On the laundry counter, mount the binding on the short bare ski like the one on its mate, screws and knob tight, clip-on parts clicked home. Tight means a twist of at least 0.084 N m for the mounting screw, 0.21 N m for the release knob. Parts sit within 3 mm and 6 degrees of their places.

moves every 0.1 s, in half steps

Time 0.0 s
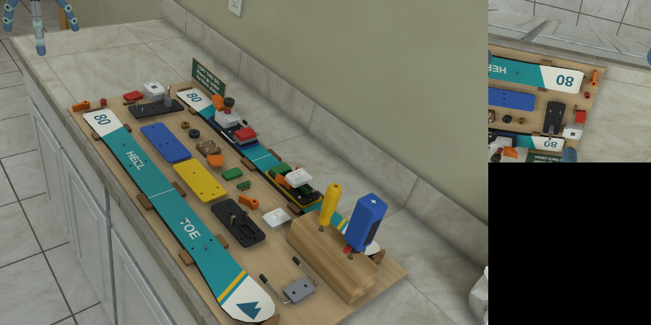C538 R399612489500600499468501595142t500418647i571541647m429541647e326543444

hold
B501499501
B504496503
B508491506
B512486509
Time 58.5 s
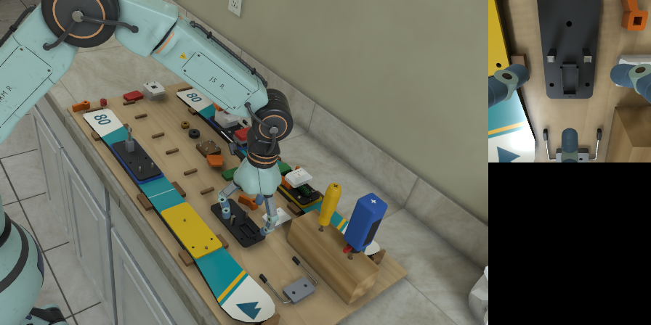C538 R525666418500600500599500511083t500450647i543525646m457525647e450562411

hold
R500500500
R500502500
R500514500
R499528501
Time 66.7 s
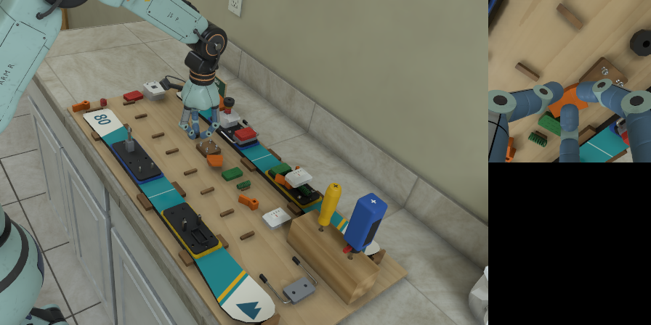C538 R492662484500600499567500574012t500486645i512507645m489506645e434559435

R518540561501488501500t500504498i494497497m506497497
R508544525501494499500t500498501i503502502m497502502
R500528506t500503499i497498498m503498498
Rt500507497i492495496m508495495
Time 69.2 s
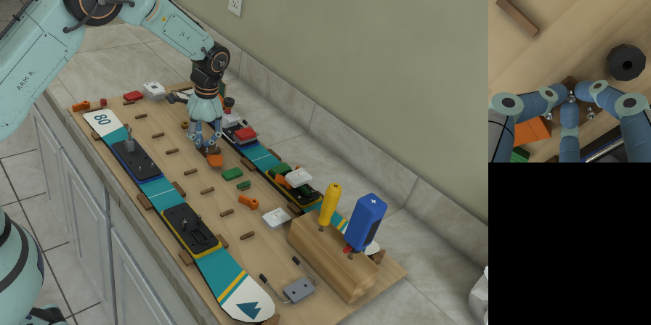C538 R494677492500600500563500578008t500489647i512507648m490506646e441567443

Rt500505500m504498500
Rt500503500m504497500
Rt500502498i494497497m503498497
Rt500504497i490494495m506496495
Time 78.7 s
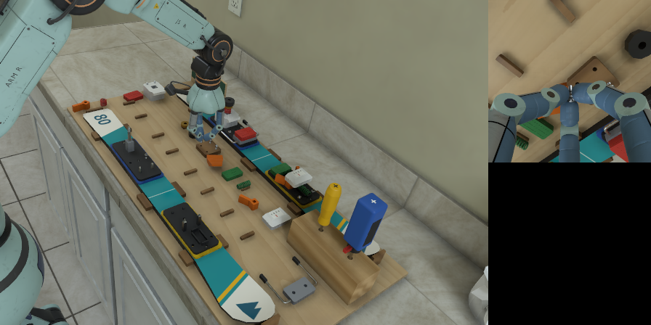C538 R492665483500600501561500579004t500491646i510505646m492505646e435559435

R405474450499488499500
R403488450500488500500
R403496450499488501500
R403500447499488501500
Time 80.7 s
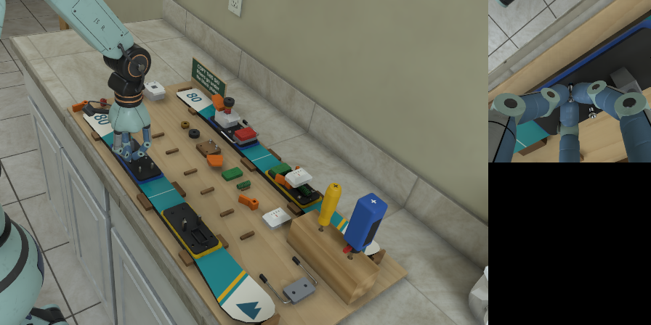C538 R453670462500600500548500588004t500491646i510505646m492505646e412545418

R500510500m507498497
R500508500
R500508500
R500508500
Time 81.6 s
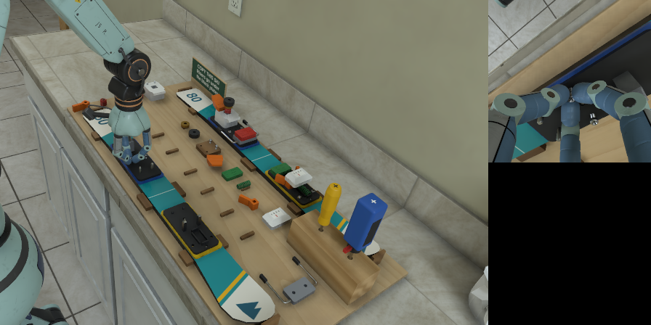C538 R453672462500600500548500588004t500491646i510505646m492506647e414545420

Rt500501499i498499499m502499499
Rt500499500i501500500m499501500
Rt500497500i503501500m497502500
hold
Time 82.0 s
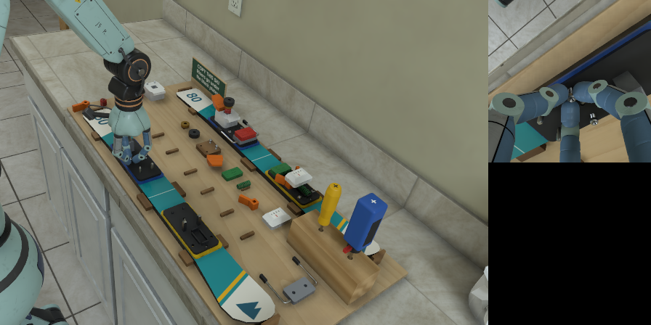C538 R453672462500600500548500588008t500489646i512506647m490507647e414545420

hold
R500496500t500499500i500500499
R500470500t500499500i499500500m499500500
R503442503t500497500i500501500m498500500
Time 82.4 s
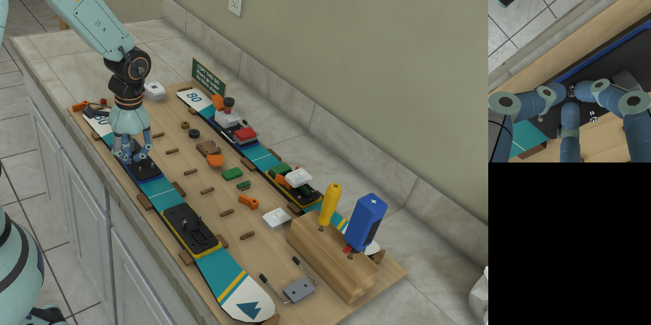C538 R453670462500600500548500588011t500487646i513506646m489507647e412544418

R514430511500496500500
R532436524500492500500
R565458548500484500500
R592482567499474501500
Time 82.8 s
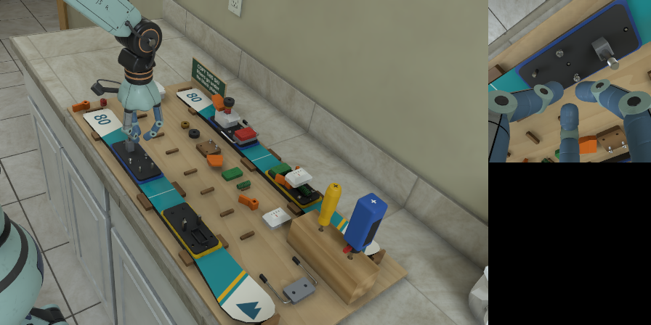C538 R460657468501600500542500591014t500485646i513507646m487507647e411544417

R603496573499468501500
R604502574501466499500
R602506574501466499500
R600516573501466499500
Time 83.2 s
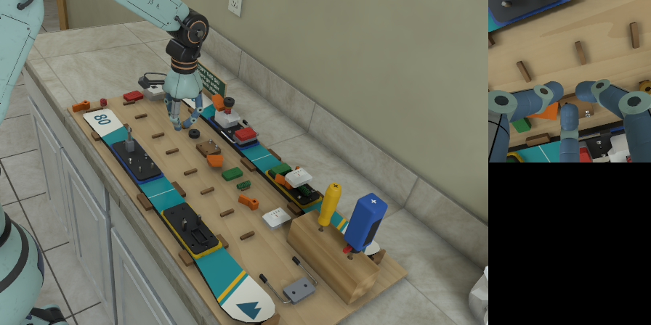C538 R483656484499600499518501598014t500485646i513507646m487507647e428554431

R596536568501468499500
R585554560501474499500
R552558538501484499500
R520552517503492497500
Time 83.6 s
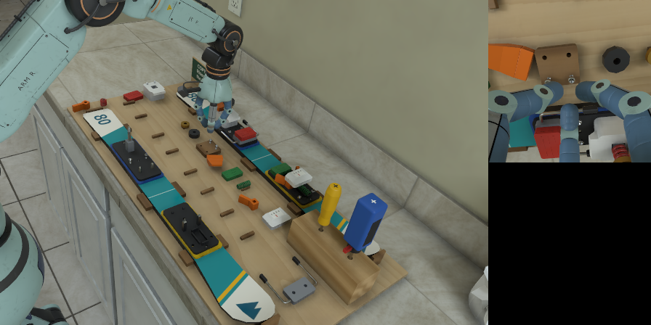C538 R500666496499600499499501600014t500485646i513507646m487507647e442569443

R503532503
hold
hold
hold
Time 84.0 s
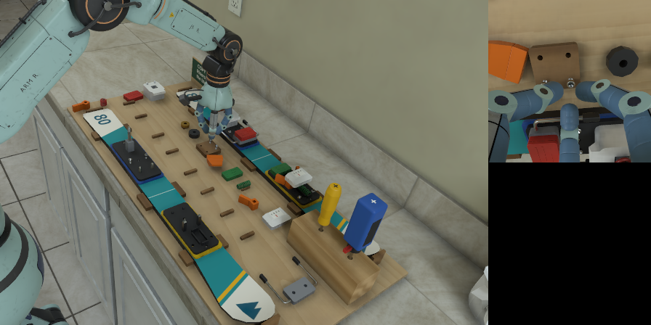C538 R500670497500600500498500600014t500485646i513507646m487507647e443570444

R499508501
R499516501
R499520501
R499520501497500500500
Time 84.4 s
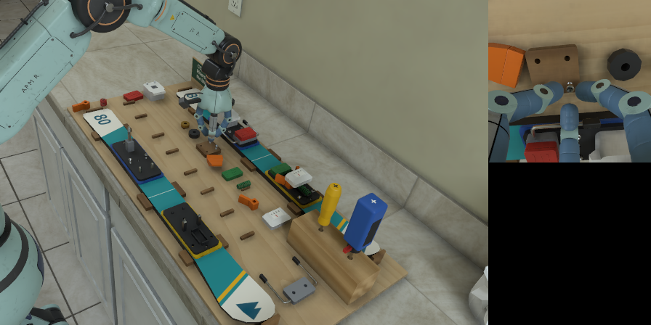C538 R500673497500600500498500600014t500485646i513507646m487507647e443571445

R500518500
R500516500500500500500
R500512500
R500506500
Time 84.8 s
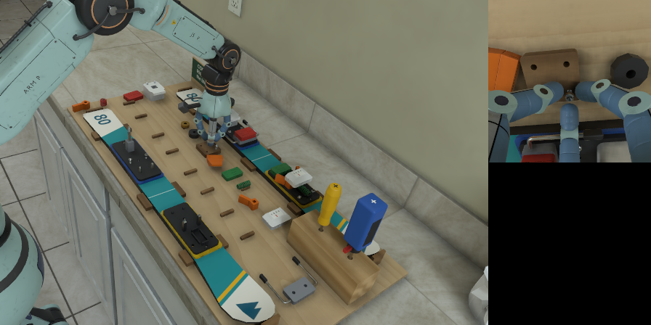C538 R500676497500600500498500600014t500485646i513507646m487507647e444572446

hold
Rt500505500i496498500m505498500
hold
Rt500505500i496498500m505497500
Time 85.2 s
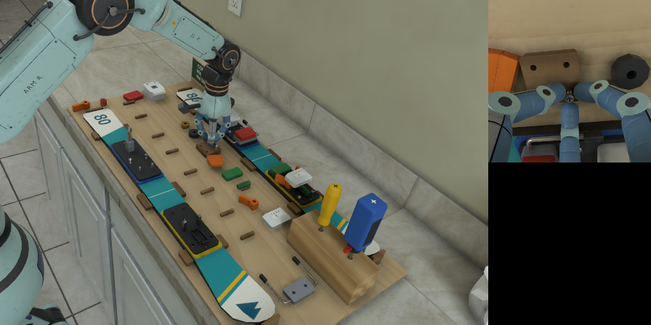C538 R500676497500600500498500600009t500488647i511506647m489506647e444572446

Rt500505500i496497500m501499500
Rt500501499i498499499m503498498
Rt500504497i494497496m507496495
Rt500503498m507496496
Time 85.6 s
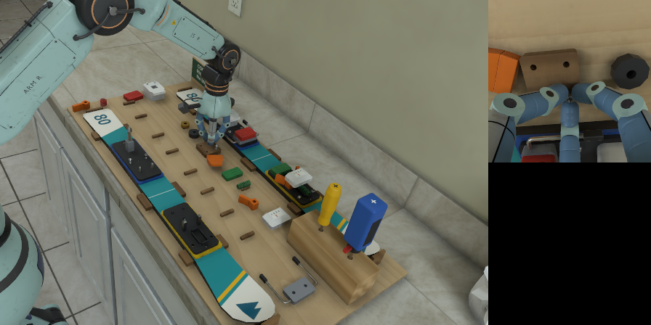C538 R500676497500600500498500600006t500489646i509506647m491506647e444572446

R500498500i496497497m505497497
R500492500i496498498m504497498
R500484500
R500482500
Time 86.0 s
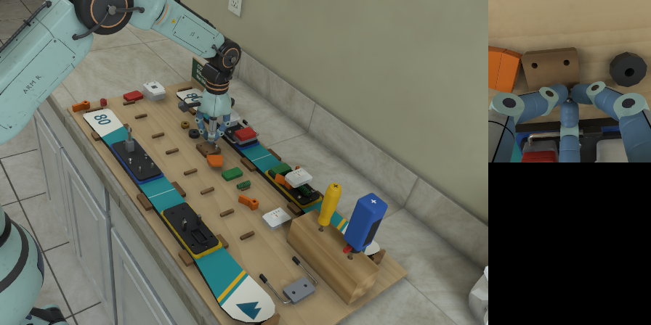C538 R500675497500600500498500600005t500489647i509505646m491505646e444572445

R500480500
R500480500
R500488500
hold
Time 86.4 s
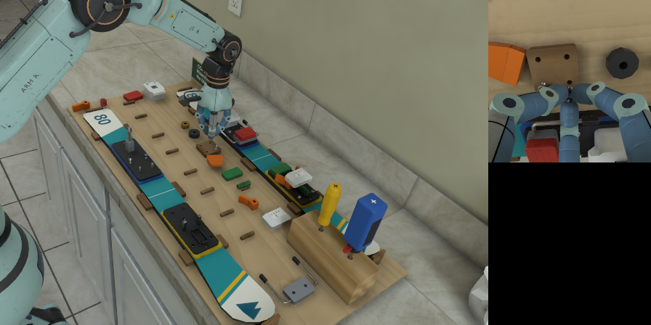C538 R500671497500600500498500600005t500490647i509505646m491505646e443570445

hold
R501476482
R503454460
R505454425
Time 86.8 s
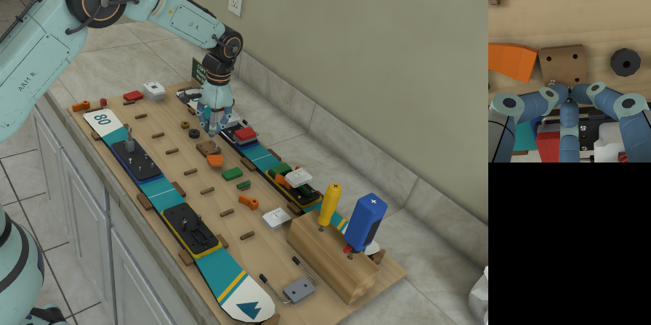C538 R500666493500600500498500600005t500490647i509506646m491505646e441567442

R507464394
R509478378
R510492374t500505498i495496498m506498498
R509498376t500505497i495496497m507498497
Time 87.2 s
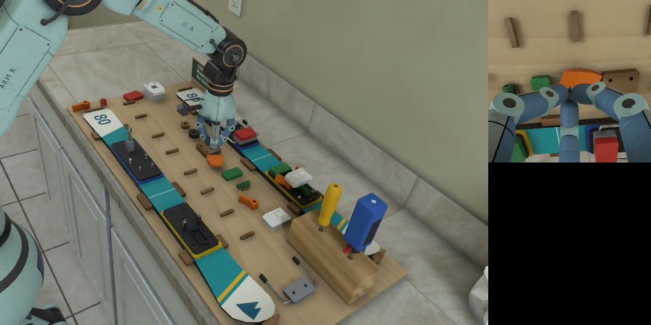C538 R502661468500600500498500600005t500490646i509505646m491505646e437558428

R508500374i494496497m507497497
R508500374500498500500
R509500376
R510500374
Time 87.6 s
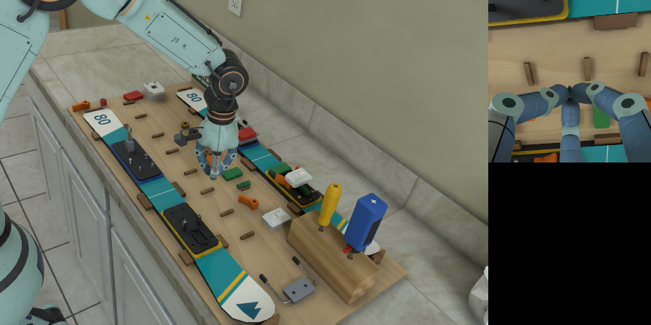C538 R504661440500600501497499600005t500490646i510505646m491506647e434553417

R509502376
R508508377
R508518385
R506532421
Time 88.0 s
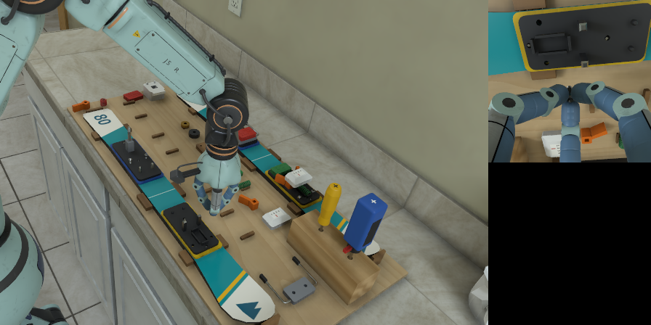C538 R505663414500600501497499600005t500490646i510505646m491506647e435551409

R503540460
R501528487t500504498i494497497m504496497
Rt500503499i495498498m503497498
R500500500499500499500
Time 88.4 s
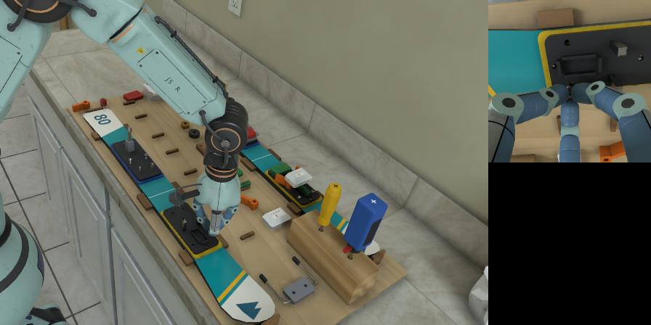C538 R506669409500600500497500600005t500490646i509505646m491505647e438553408

hold
hold
R500504503
R499508504
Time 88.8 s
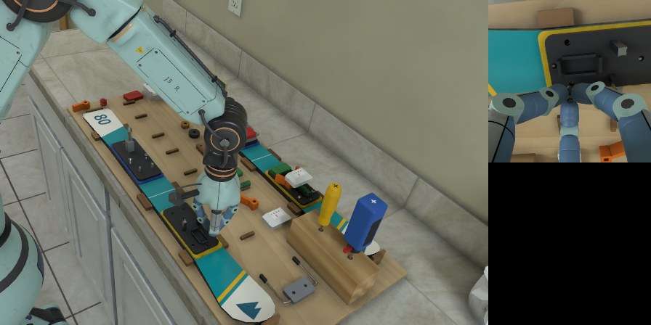C538 R506669409500600500497500600005t500490646i509505647m491505647e438553408

R499510504
R501510501
R501510499
R501510499
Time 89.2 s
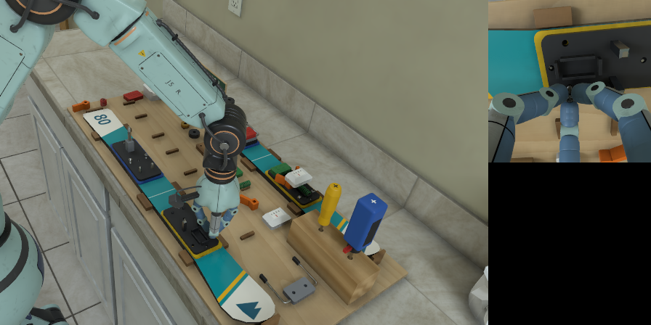C538 R506671409500600500497500600005t500490646i509505647m491505647e439554408

R500508500
R500508500
hold
hold
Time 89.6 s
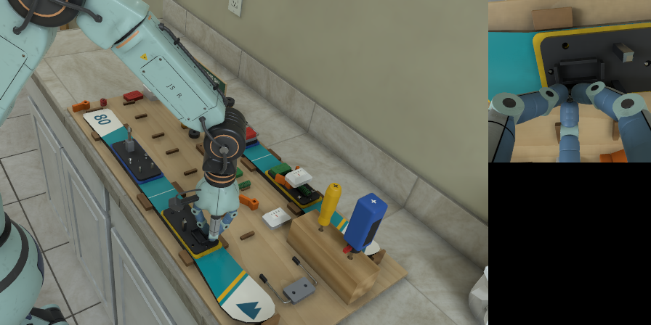C538 R506673409500600500497500600005t500490646i509505647m491505647e440554408

hold
Rt500502499i498499499m502499499
Rt500499500i499500500m501500500
Rt500498500i502501500m498501500
Rt500497500i502501500m498501500
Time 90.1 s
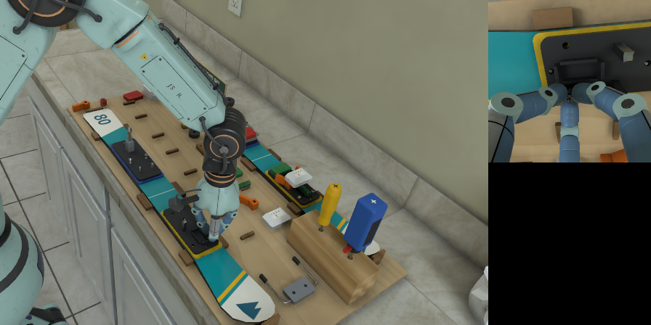C538 R506673409500600500497500600007t500488647i510506647m490506647e440554408

hold
Rt500499500i502501500
R499486504
R500462508
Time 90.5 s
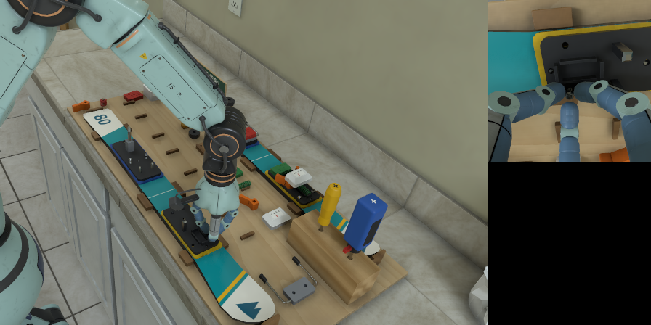C538 R506671409500600500497500600011t500486646i512507647m488507647e439554408

R500450534t500498500i501501500m498501500
R498454575500502500500
R498468606500504500500
R498486620
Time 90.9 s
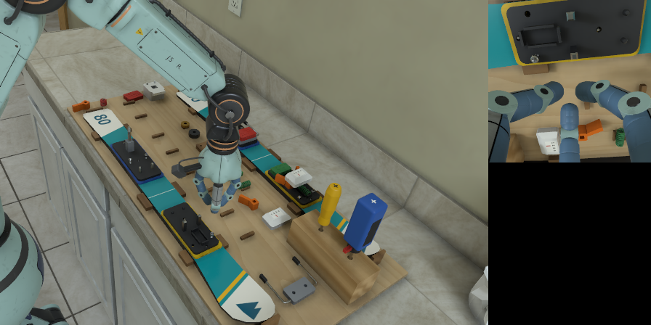C538 R506662423501600500498500600014t500485646i513508647m487508647e434552412

R498496626501504501500
R498500626501506501500
R498502626501506501500
R500502624
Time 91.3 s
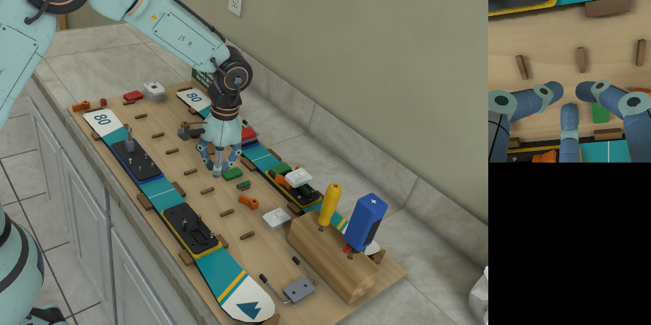C538 R505661451500600499502501600015t500485646i513508647m487508647e437555422

R498502626503504500500
R498502626501506499500
R498508620
R498520615501502501500
